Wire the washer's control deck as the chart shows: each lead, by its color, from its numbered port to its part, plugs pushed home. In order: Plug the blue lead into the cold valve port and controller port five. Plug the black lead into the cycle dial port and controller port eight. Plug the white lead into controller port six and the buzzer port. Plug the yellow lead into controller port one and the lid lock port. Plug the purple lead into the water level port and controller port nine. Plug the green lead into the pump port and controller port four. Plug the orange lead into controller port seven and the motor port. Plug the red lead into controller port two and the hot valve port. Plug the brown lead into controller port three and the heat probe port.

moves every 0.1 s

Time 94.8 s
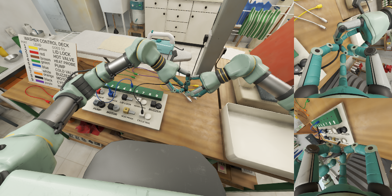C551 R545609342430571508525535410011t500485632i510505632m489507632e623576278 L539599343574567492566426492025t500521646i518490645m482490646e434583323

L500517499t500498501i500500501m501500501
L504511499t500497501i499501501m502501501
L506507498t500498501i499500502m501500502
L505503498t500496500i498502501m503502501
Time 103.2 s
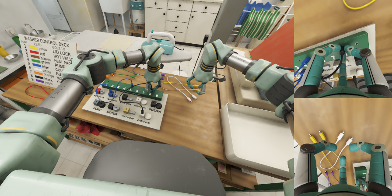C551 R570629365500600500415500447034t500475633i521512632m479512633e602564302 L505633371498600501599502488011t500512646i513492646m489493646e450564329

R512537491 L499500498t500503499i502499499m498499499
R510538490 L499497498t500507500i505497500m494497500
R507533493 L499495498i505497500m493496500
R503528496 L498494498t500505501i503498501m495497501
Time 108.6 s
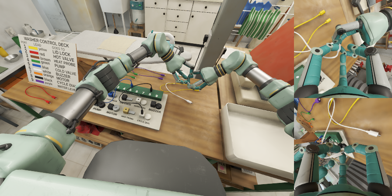C551 R555620364430571508525535410012t500485632i511506632m487506632e612576290 L550607365570570484570429492025t500522646i518490645m483490646e458574326

L498517497t500489495i486508493m514508493
L503513497t500497501i498501501m502501501
L505508497i502499504m499499504
L504504497t500502503i508496504m493496504
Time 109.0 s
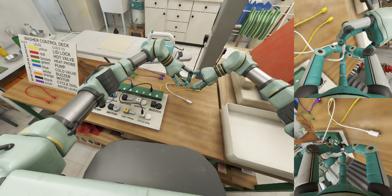C551 R555620364430571508525535410012t500485632i511506632m487506632e613576290 L551613365570570484570429492014t500517646i513493645m488493645e459577325

L502501497t500497501
Lt500496500
Lt500495500
Lt500495500
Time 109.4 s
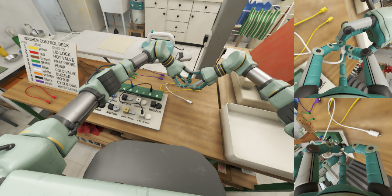C551 R555620364430571508525535410012t500485632i511506632m487506632e613576290 L552613365570570484570429492019t500514647i517490646m484491647e460577325

Lt500494497i492505497m509505496
L499499498t500486491i480511489m520512488
Lt500479485i471517479m528517479
Lt500479486i474516480m526515480
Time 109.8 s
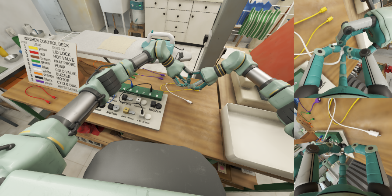C551 R555620364430571508525535410012t500485632i511506632m487506632e613576290 L552614365570570484570429492008t500509644i512492644m489494644e460577325

hold
Li475515481
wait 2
Ri499498498 Lt500490494i487508492m514508492
Lt500501500i499500500m501500500
Lt500501500i501499500m499499500
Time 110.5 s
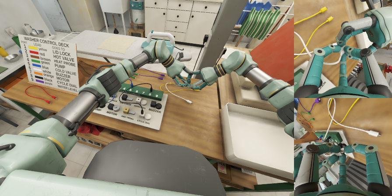C551 R555620364430571508525535410012t500485632i511505631m487506632e613576290 L552614365570570484570429492010t500511645i513492645m488494645e460577325

Lt500502500i502499500m498499500
Lt500503500i503498500m497499500
Lt500510500i507496500m493496500
Lt500511501i507496501m490494501
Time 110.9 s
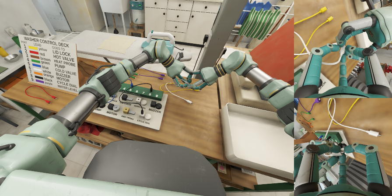C551 R555620364430571508525535410012t500485632i511505631m487506632e613576290 L552614365570570484570429492022t500518645i518489645m483491645e460577325

Li504498502m493496502
Lt500504501i502499501
Lt500502501i501500501
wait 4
L498498498
Rt500505497i498500499m506494495 L497497499
L493493500
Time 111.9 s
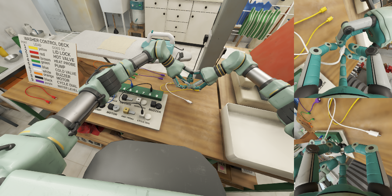C551 R555620364430571508525535410012t500485632i511505631m487506632e613576290 L552613365570570484570429492033t500525646i521487647m478488646e460577325

L487486501
L479478503
L471471504
L470470505
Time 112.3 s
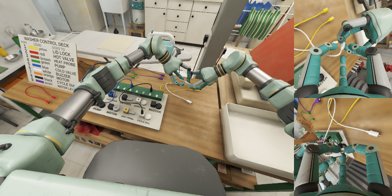C551 R555620364430571508525535410012t500485632i511506631m487506632e612576290 L546608366570570484570429492033t500525646i521487647m478488646e454574326

L474474503
L483483501
L491490500
hold
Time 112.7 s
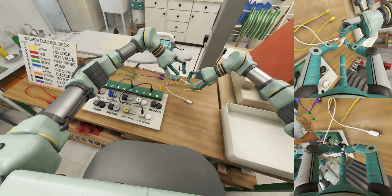C551 R555620364430571508525535410012t500485632i511506631m487506632e613576290 L540601367570570484570429492033t500525646i521487647m478488646e449571327

hold
hold
hold
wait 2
L503499497499500495500
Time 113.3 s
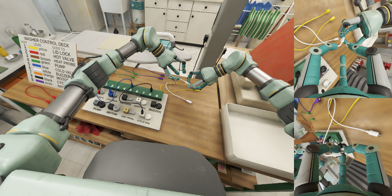C551 R555620364430571508525535410012t500485632i511506631m487506632e613576290 L540601368570570484570429492033t500525646i521487647m478488646e449571327

L509500496498499490500
L517504495498499486500
L522507494498499485500
L521514494498500488500
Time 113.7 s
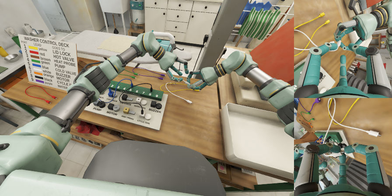C551 R555620364430571508525535410012t500485632i511506631m487506632e613576290 L545602367578560483560420494033t500525646i521487647m478488646e450577326

L515519494499500492500t500497500i498502500m503501500
Ri499498500 L506522496t500496499i494504498m506503498
L500522496t500498500i498501500m502501500e507516494
L500519497t500495498i493504497m506504497
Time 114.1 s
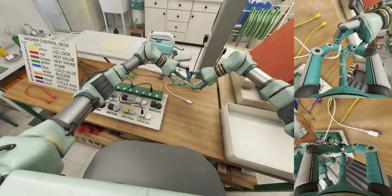C551 R555620364430571508525535410012t500485632i512506632m487506632e613576290 L549609366582555483555416495026t500521646i518490646m482489646e453584323

L503515496t500498501i499501501m501501501
L506510497t500497501i498501501m502501501
L506505497t500498501i499501502m501501502
L504502497t500495500i497502500m503502500
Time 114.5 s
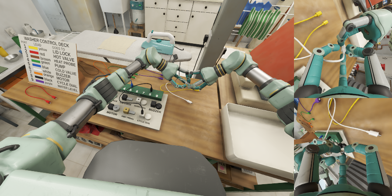C551 R555620364430571508525535410012t500485632i512505632m487506632e613576290 L550614365582554483554416495020t500518647i516491647m484491647e455586322

Lt500495500i496502500m504502500
L500499498t500495500i495502500m504502500
Lt500500499i496503500m504502500
Rt500504498i498500498 Lt500501500i500501500m504502500
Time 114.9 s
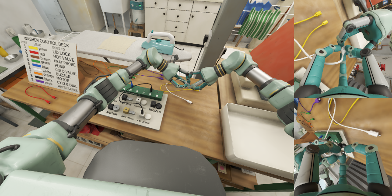C551 R555620364430571508525535410012t500485631i512505632m488506632e613576290 L551614365582555483555416495012t500514647i512492648m488493647e456586322

Lt500497499i496503498m502501499
Lt500486494i484509490m514508491
Lt500478488i473516480m525514481
Lt500474484i468519473m530517475
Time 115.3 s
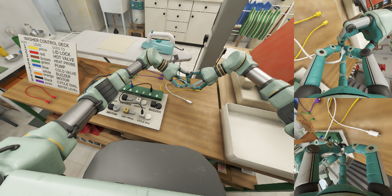C551 R555620364430571508525535410012t500486631i511506631m487506632e613576290 L551614365582555483555416495008t500512646i511493647m490494646e456586322

hold
hold
Rt500501499i499500500m504497498 Lt500477485i469520473m528517477
Rt500499500i501500500m501500500
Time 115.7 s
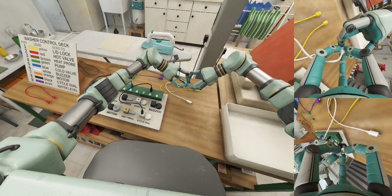C551 R555620364430571508525535410012t500486631i511506631m486506632e613576290 L551614365582555483555416495007t500511646i511492647m491494645e456586322

Rt500498500i502501500m499501500
Rt500497500i503502500m498501499
Rt500495500i504502500m497501499
Rt500490503i508505501m494504500
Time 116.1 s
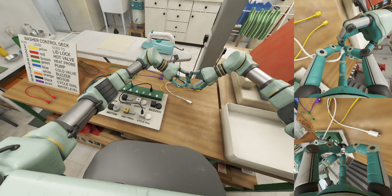C551 R555620364430571508525535410017t500485630i513507631m483508632e613576290 L551614365582555483555416495007t500511646i511493647m491494645e456586322

Rt500487503i508505501m494504500
Rt500487504m496503500
Rt500487504i503502501m499502500 L500499496
Rt500488504
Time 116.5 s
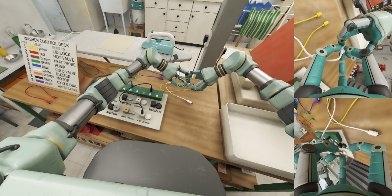C551 R556620363430571508525535410031t500478630i521512632m478512632e613576289 L551614366582555484555416495007t500511646i513495647m493493645e455586322

Rt500488504
Rt500488505
hold
Rt500489506
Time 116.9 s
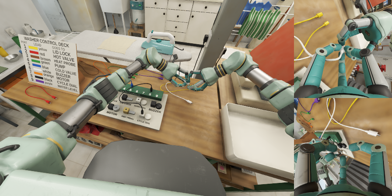C551 R556620363430571508525535410033t500476630i521512633m479512632e613576289 L550614366582555484555416495007t500511646i514496647m494492645e455586322

R498497500t500489506 L502497494499500500500
R501497500t500489506 L502494494499499501500
R508496499t500489506 L503485495499495502500
R518496498 L503470497500489505500
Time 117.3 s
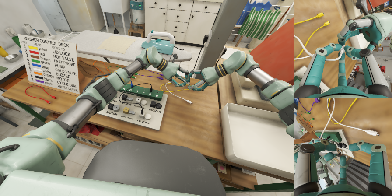C551 R557619363430571508525535410037t500470634i521512633m479512632e614576289 L551613365582556485556417497007t500511646i514495647m494492645e454586322

R531494496t500497502 L502453502501480508500
R543490493500500499500t500507497 L501438506502473509500t500481489i471513481m519516484
R554484492500500496500t500509496 L502430506502468508500t500482490i472513482m518515485e494463512
R562480491499500491500t500507497 L502426506503465506500t500480488i470514479m521517482e501459511
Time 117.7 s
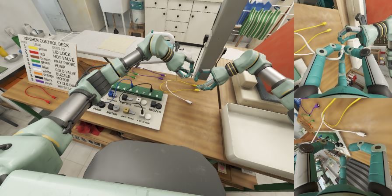C551 R569617362431571508525535410036t500471634i521512633m479512632e617572286 L552596368577563508562423512007t500511646i514495647m494492645e450578325

R567478491498500483500 L502426506503464503500t500477486i467516475m524518479
R568477490497500476500 L502426506505464499500t500476484i466517473m525519477
R567477490497500471500 L502426507506464496500e515447506
R565478490496500469500e500473502 L502426507507465493500e513439503
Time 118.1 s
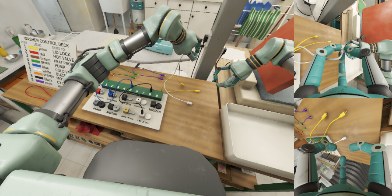C551 R593611360449586506532526409034t500475633i521512633m479512632e621560284 L553572371566563541554422532007t500511646i513495647m494492645e452562328

R556481491496500472500e499470504 L503427507508469491500e513432500
R543485493497500478500 L504428507509476489500e509431496
R527489495498500485500 L505430507508486489500e507440493
R513494497 L505432507507496489500t500478486i469515476m522517480
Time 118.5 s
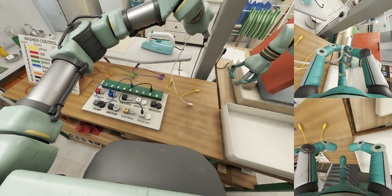C551 R610606357474596503538513408034t500475633i521512633m479512632e622551284 L554547375556551565534414538007t500511645i513495647m494492645e454539328

R503497498 L505434507506504491500t500483490i474512483m517514486
L506434507506508492500
R498498499500500499500 L507434507506510492500
L508435506507511492500
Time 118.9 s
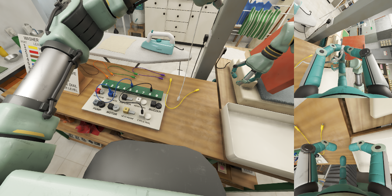C551 R612605357476597503538512408034t500475633i521512633m479512632e622550284 L557525378565541564527409530008t500511646i513495647m493492645e456530326

L506446504506509493500
L502466502
Lt500482489i473514481m519516484
hold
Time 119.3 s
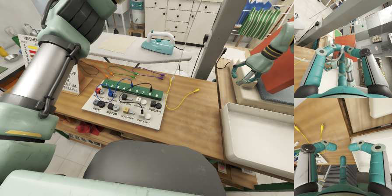C551 R612605357477597503538512408034t500475633i521512633m479512632e622550284 L559511379572534561524406524007t500511646i513495647m493492645e458526325

L498499499501500499500
hold
L499499498
hold
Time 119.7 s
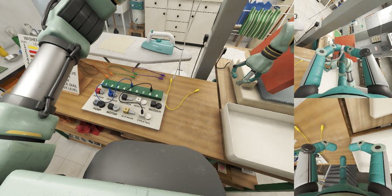C551 R612605357477597503538512408034t500475633i521512633m479512632e622550284 L559511379572533561523406523007t500511646i513495647m493492645e458526325

hold
hold
hold
hold
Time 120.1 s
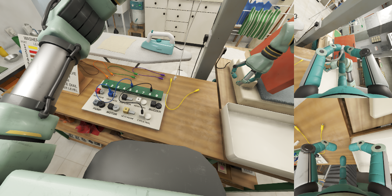C551 R612605357477597503538512408034t500475633i521512633m479512632e622550284 L559511379572533561523406523007t500511646i513495647m493492645e458526325

hold
L501478501502503498500
L504457503505506495500
L506441504507509493500
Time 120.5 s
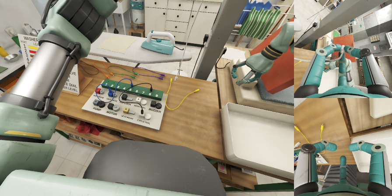C551 R612605357477597503538512408034t500475633i521512633m479512632e622550284 L560506380574530560522405521007t500511646i513495647m493492645e460524324

L507442501507510493500
L506456492506511494500
L506473481504513497500
L505497466501516500500
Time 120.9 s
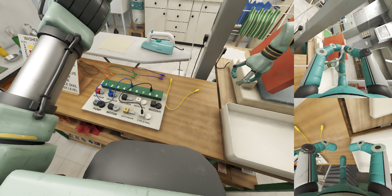C551 R612605357477597503538512408034t500475633i521512633m479512632e622550284 L563490378583522552518402512007t500511646i513495647m493492645e464519321

L504514455500518503500
L503526447499520503500
L503531444499521503500t500479488i471515479m523516481
L504532443498521502500t500477486i468517476m525518478
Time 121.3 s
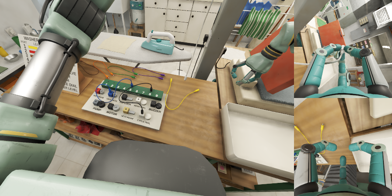C551 R612605357477597503538512408034t500475633i521512633m479512632e622550284 L565496362591524532523403507007t500511646i513495647m494492645e459525324

L504532443499521501500t500476484i467517473m526519476
L505532443499521499500e497541509
L504532444500521497500i467517474e500547508
L504532446500521495500
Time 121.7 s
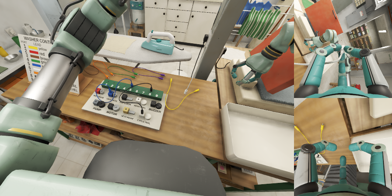C551 R612605357477597503538512408034t500475633i521512633m479512632e622550284 L567508343597524510524403503007t500511645i513495647m494492645e457537327

L504529449500519495500
L503523458500515495500
L502516469500511496500
L500509482
